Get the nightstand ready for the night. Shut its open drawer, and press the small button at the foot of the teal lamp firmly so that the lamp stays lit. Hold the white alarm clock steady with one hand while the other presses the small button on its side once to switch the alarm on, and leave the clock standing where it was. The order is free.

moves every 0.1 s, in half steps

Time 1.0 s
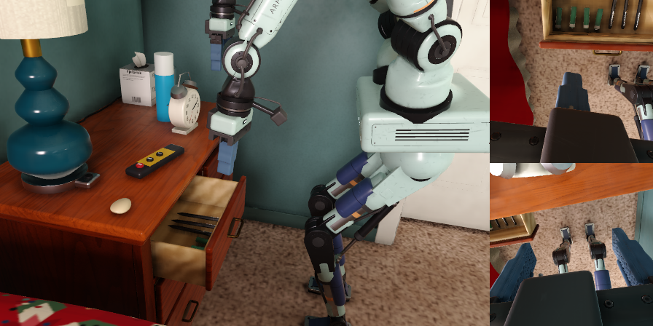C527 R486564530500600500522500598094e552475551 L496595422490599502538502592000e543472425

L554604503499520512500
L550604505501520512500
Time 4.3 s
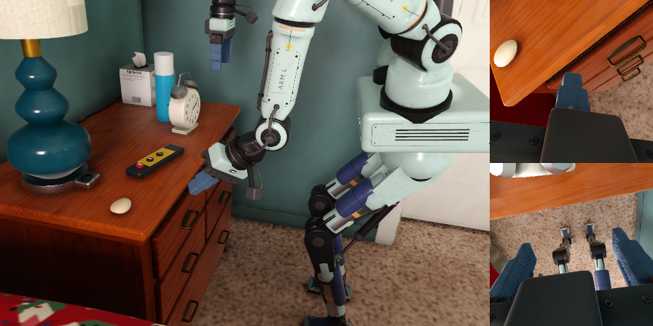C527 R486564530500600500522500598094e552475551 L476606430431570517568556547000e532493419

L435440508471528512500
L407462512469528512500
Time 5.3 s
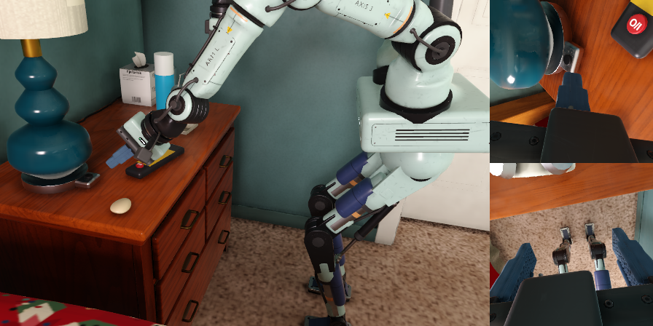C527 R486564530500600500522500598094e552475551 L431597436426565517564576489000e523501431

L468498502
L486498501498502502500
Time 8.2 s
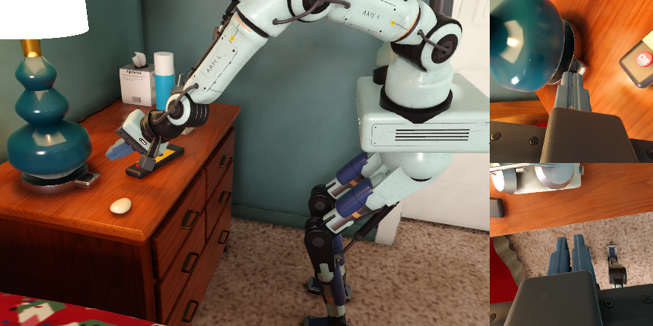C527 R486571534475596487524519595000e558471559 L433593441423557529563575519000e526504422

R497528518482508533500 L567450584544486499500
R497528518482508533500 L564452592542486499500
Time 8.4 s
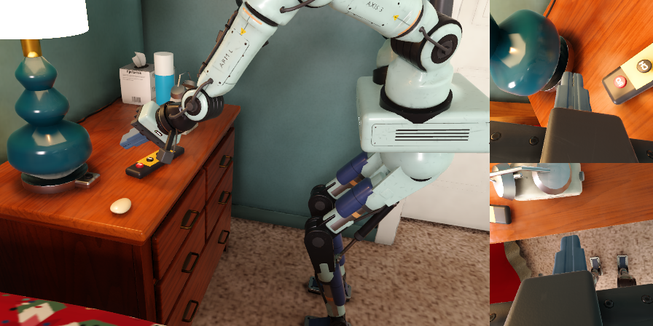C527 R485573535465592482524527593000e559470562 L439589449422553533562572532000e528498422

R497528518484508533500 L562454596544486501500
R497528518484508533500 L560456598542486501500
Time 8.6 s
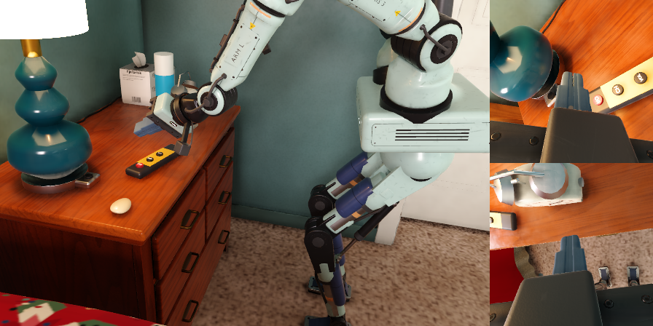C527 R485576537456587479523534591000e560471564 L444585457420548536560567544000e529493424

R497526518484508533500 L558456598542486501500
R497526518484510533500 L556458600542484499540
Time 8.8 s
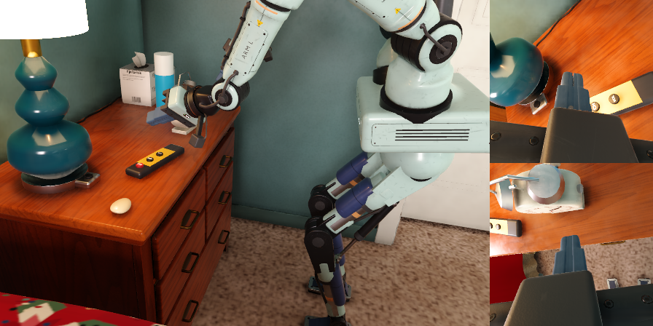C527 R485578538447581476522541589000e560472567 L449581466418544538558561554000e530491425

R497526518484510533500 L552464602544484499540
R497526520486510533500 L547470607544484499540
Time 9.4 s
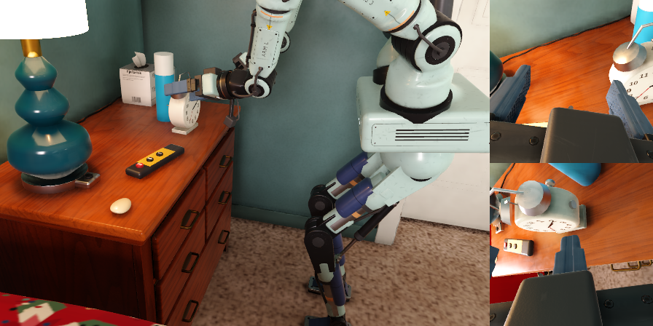C527 R484585543423558473515557581000e556481575 L462573494412529539547534582094e526491434

R499524522488512533500 L541478609542482501500e467546546
R501524522488512533500 L541478607542482501500e467552552
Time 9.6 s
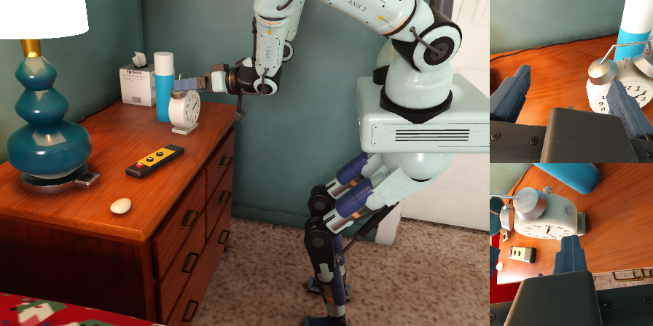C527 R484588545417549474512561578000e554487577 L465571504410524537542522588094e523495437

R501522520490512533500 L539476605540482501500e466552562
R501522520492510532500 L538478597538482500500
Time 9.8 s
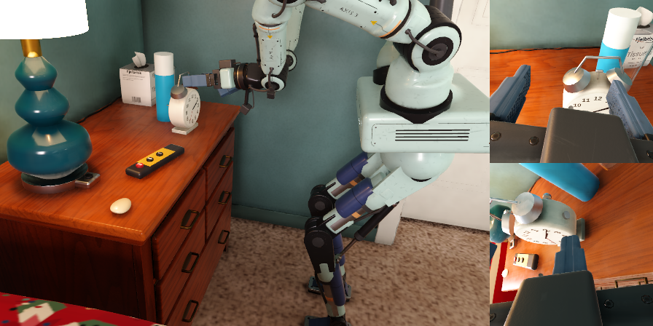C527 R484589547412540476509565576000e551493579 L469569513408519535537511592094e520500443

R501516516494508526500 L529484576530486502500
R501512512495506518500 L521490553520490501500
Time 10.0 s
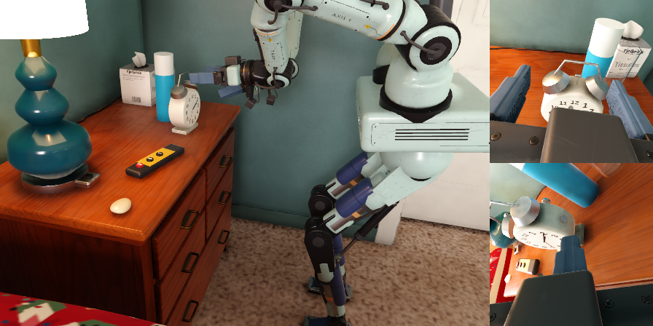C527 R484591549408533477505567574000e549499581 L472568520407516532533503594094e518504448

R502504506497504510500 L510494529
R500502502 L505496512504498500500
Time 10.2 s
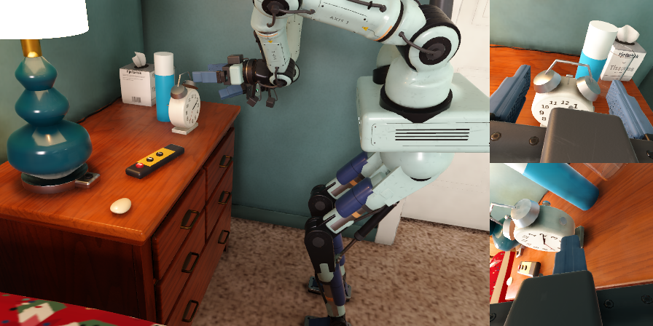C527 R485591549407530478504567574000e549502582 L473567522406515531532501595094e517506451

R500502500500500502500
L500500500
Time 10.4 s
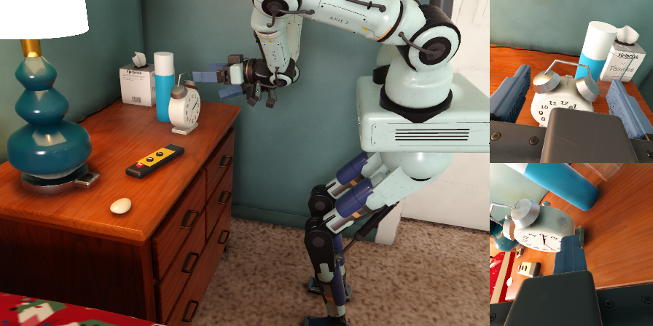C527 R484592549407529478504568574000e548502582 L473567522406515531531500595094e517506452

hold
R498500500 L498500500
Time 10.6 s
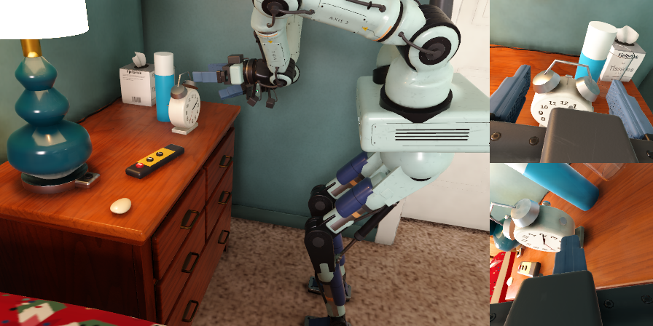C527 R485592549407529478504568574000e548503582 L473567523406515531532500595094e517506452

R494500500 L488502503
R486502499 L475504508
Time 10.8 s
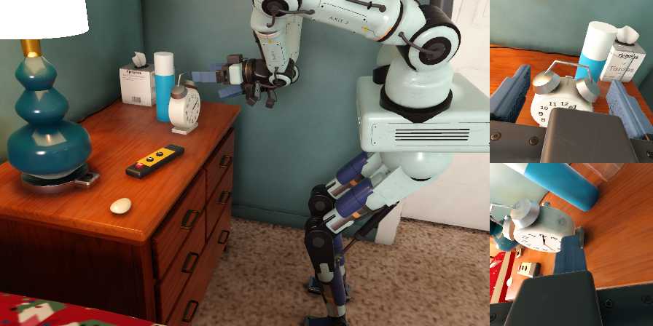C527 R484592549407529478504568574000e548503582 L472567523406515531532500595094e517506451

R474504498 L455506515500502500500
R462506498 L440510522
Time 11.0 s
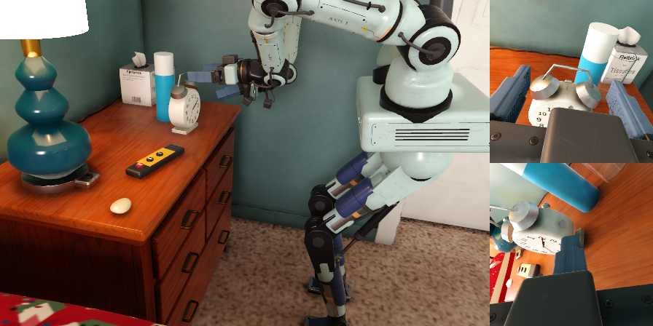C527 R482592549407529478504568574000e548503582 L467568524406514532532500595094e517507452

R452506497 L434510522
R450508497 L441510520
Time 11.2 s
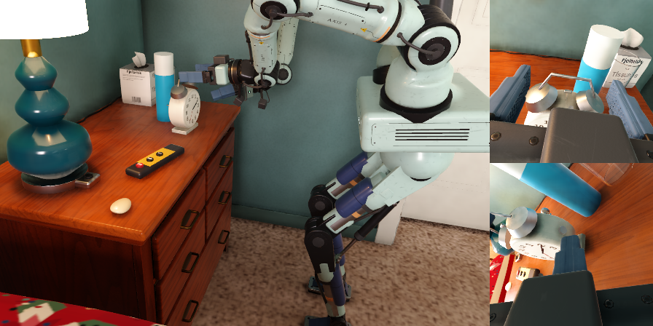C527 R477593549407529478504568574000e547504581 L462569526406514532532500595094e516508453

R450508497 L457506515
R450506499 L471504510500500500485
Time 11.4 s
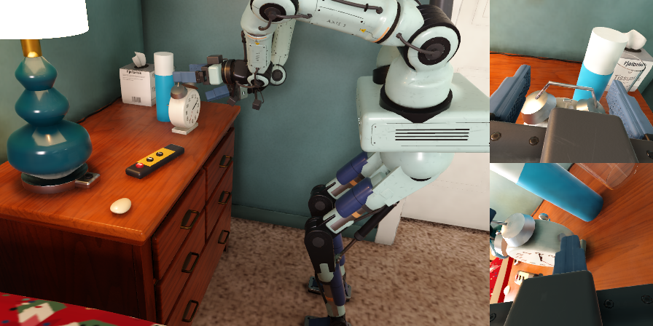C527 R473593548407529478504568574000e546505580 L458569528406514532532500595089e516509454

R452506497 L486502505
R456506497 L494502502500500500480
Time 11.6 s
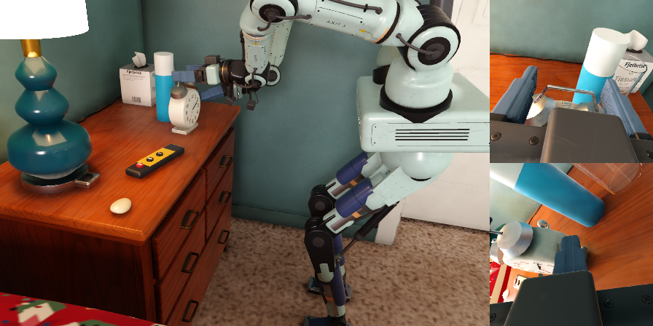C527 R468594548407529478504568574000e545507579 L456569528406514532532500595067e516509455

R464506498
R474504500
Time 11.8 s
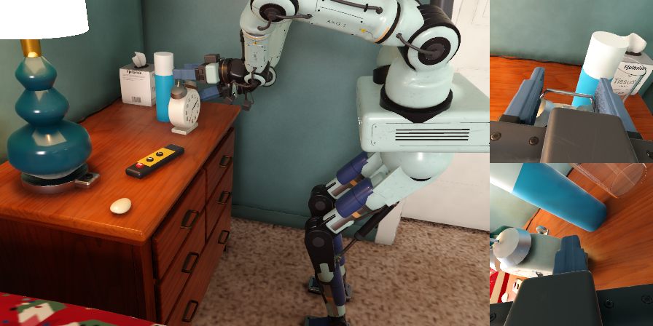C527 R465594548407529478504568574000e544508578 L456568528406513532532500595063e516509455

L502510500
R494500500
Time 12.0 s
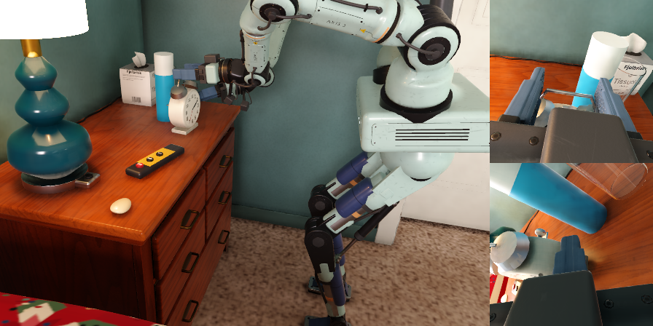C527 R464595548407529478504568574000e544509577 L456568528406513532532500595063e516509455

hold
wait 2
R498500498
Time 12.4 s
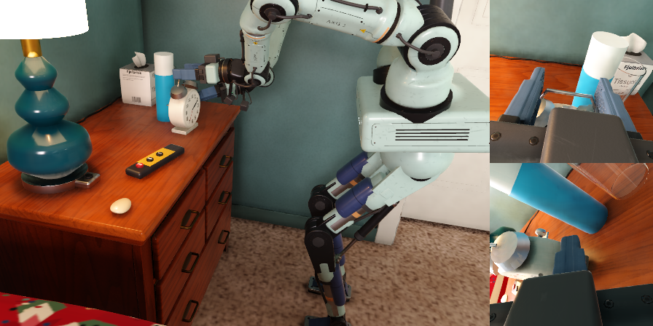C527 R464595548407529478504568574000e544509577 L456568528406513532532500595063e516509455

R496500494
R495500486
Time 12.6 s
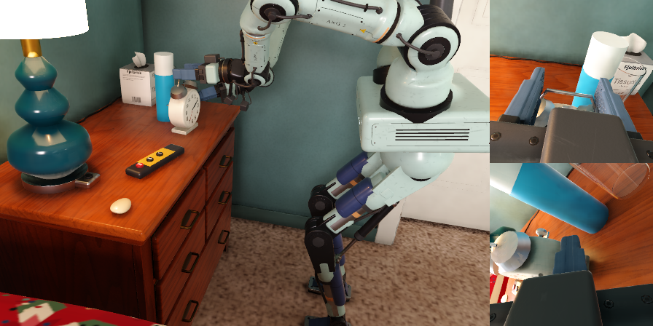C527 R464594547407529478504568574000e544509577 L456568528406513532532500595063e516509455

R493502482
R495502484
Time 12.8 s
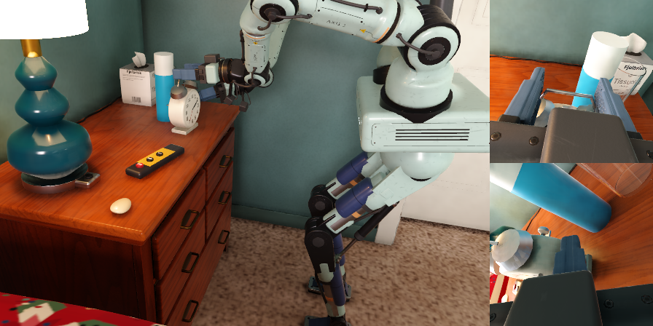C527 R463595546407529478504568574000e543509576 L456568528406513532532500595063e516509455

R495500488
R497500492
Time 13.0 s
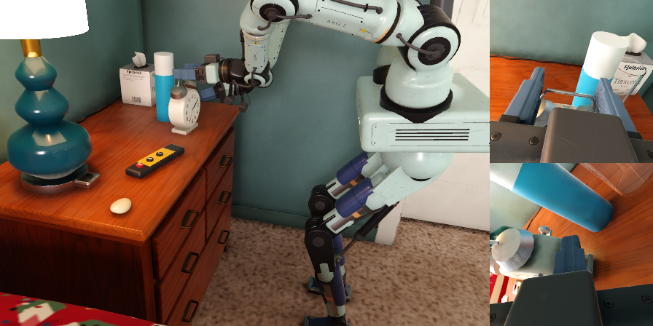C527 R463595545407529478504567574000e543509576 L456568528406513532532500595063e516509455

hold
hold
R500500500e498498494
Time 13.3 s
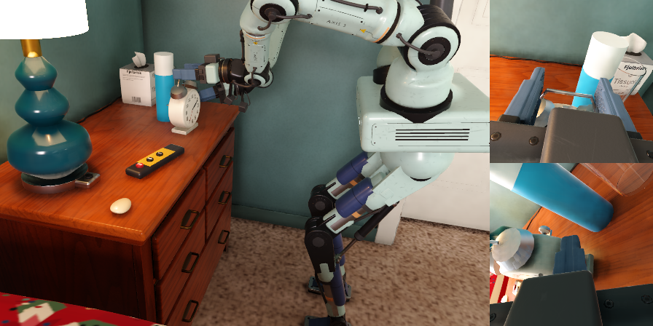C527 R463595545407529478504567574000e543509575 L456568528406513532532500595063e516509455

R504500506
R513498513
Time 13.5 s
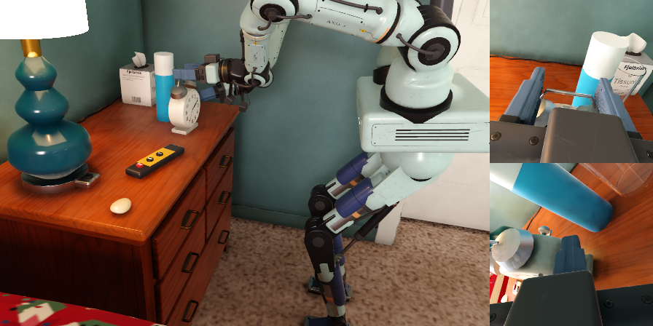C527 R463595545407529478504567574000e543509575 L456568528406513532532500595063e516509455

R525498518
R539496515
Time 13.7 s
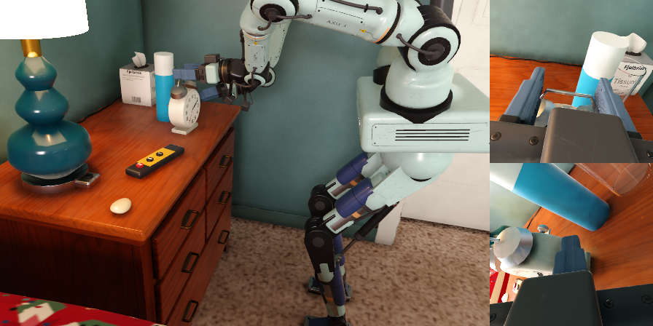C527 R466594547407529478504568574000e544508576 L456568528406513532532500595063e516509455

R546494509
R552492501
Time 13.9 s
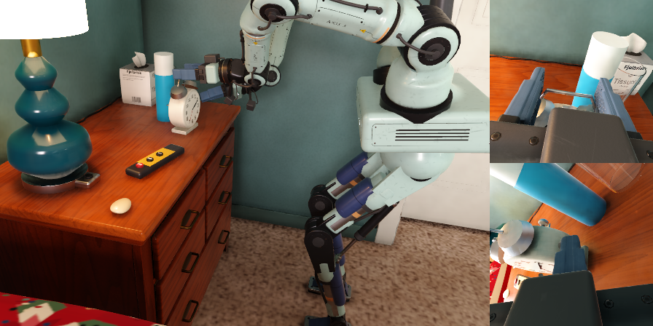C527 R470594547407529478504568574000e545507577 L456568528406513532532500595063e516509455

R552492501 L502510500500500498531
R554494499
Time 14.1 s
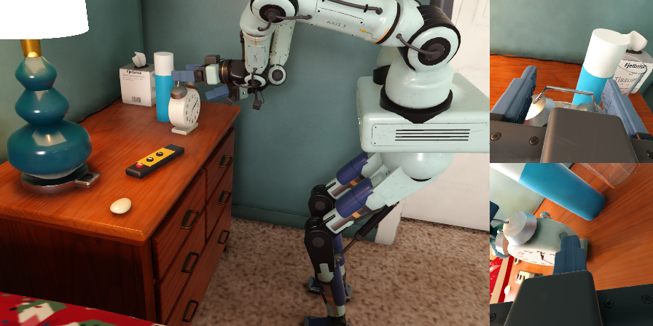C527 R475593547407529478504568574000e546505579 L456569528406514532532500595093e516510455

R552492499 L500502498
R552490499 L507496488
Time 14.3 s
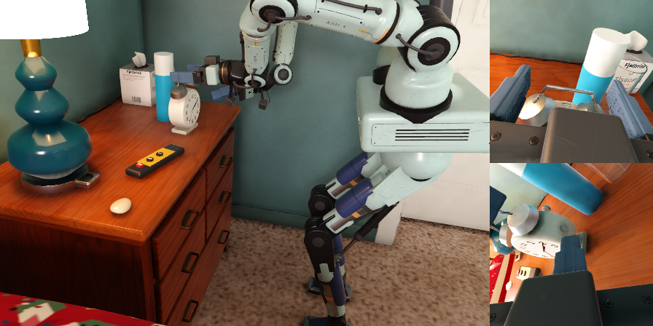C527 R480592547407529478504567574000e547504580 L456569528406514532532500595094e516510455

R552490499500500500540 L514492473e504488472
R552488501500500500540 L525486448e509476452
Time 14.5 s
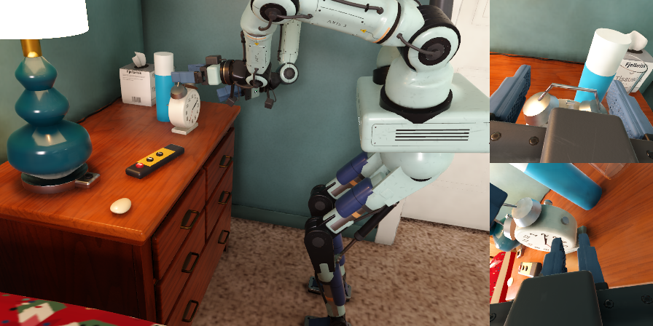C527 R484591547407529478504568574034e548503581 L458569525406514532532500595094e516509454

R550484501500500500540 L535480424e514464437
R550478501500500500540 L544474409
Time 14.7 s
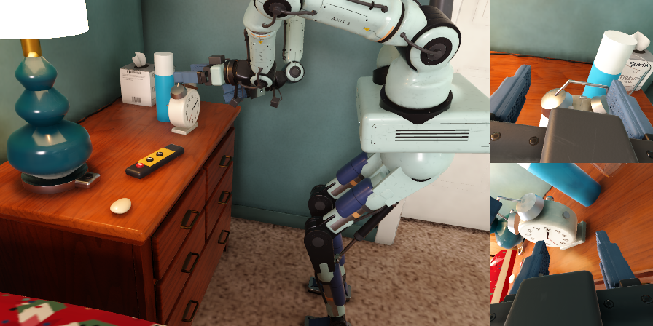C527 R489590548407530478504567574073e549501582 L461567518406514532532500595094e517506448

R548476501500500500535 L546472403
R546476503 L546474403500500500500
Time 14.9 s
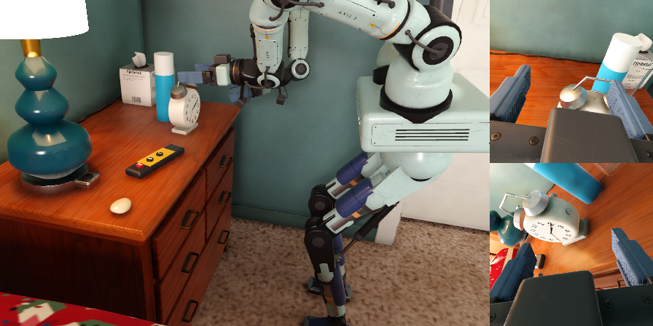C527 R493588548407530478504567574094e550499583 L465564510406514532532500595094e519502442

R544478503 L544476407
R534482502 L535480424
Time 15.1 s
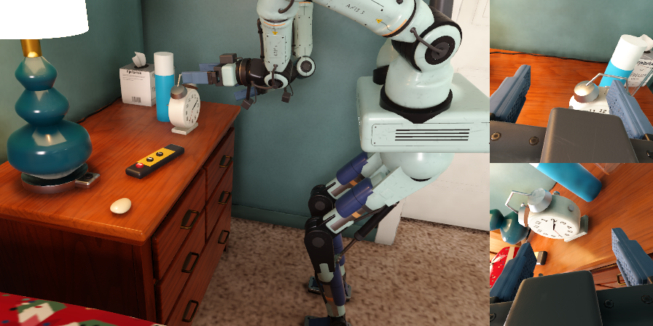C527 R497585548407530478504567574094e552497584 L469562501406514532532500595094e523497436

R524488502 L525486448
R512494501 L512492473
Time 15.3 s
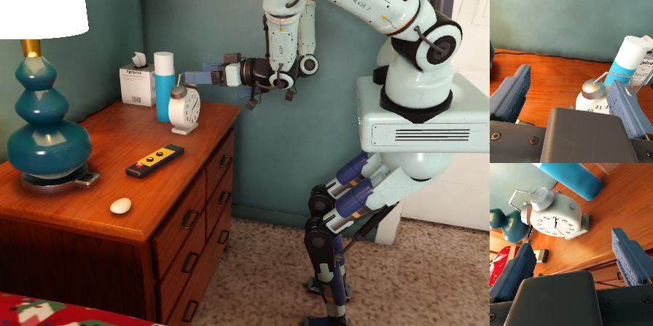C527 R499584548407530478504567574094e553496584 L471561497406514532532500595094e525494433

hold
L500500498
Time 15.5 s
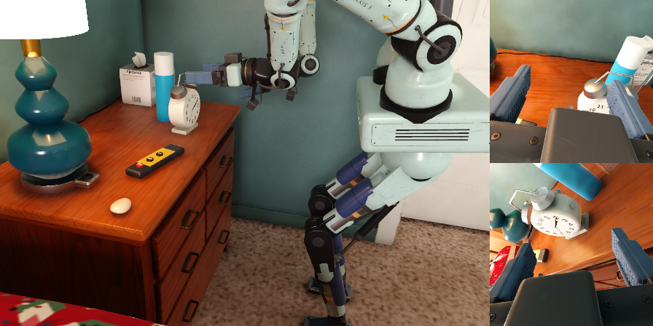C527 R500584548407530478504567574094e553496584 L472561496406514532532500595094e526493432

hold
hold
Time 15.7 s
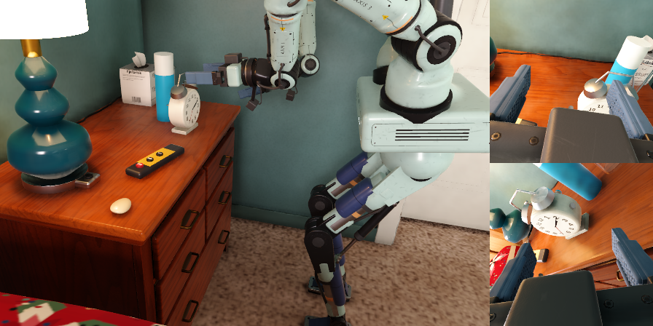C527 R500584548407530478504567574094e553496584 L472561496406514532532500595094e526493432

hold
hold
